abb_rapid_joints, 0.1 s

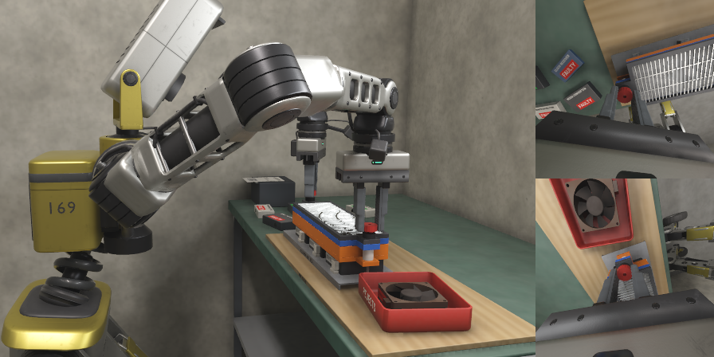R joints 134 44 -124 99 -60 86 139, 438 -225 986, 0 0 -100, -100 9 0, 23. L joints 107 28 -85 94 106 -101 -139, 432 90 985, 0 0 -100, -47 -89 0, 24. Torso joints 300. Base. Camera 89 -1013 1195, 21 96 -16, 98 -21 1
T_ROB_R: MoveAbsJ [134.4,43.5,-123.8,98.5,-59.7,85.6,139.4], vmax, fine, tool0;
T_ROB_R: g_MoveTo 23.1;
T_ROB_L: MoveAbsJ [106.6,28.0,-85.5,94.2,105.9,-101.1,-139.4], vmax, fine, tool0;
T_ROB_L: g_MoveTo 24.2;
Set_torso [300.4];
Set_base [0.0,0.0,0.0];

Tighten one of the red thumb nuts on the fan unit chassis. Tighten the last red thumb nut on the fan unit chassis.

T_ROB_R: MoveAbsJ [134.4,43.5,-123.8,98.6,-59.7,85.7,138.9], vmax, fine, tool0;
T_ROB_R: g_MoveTo 38.1;
T_ROB_L: g_MoveTo 38.2;
Set_base [-0.1,0.0,0.0];
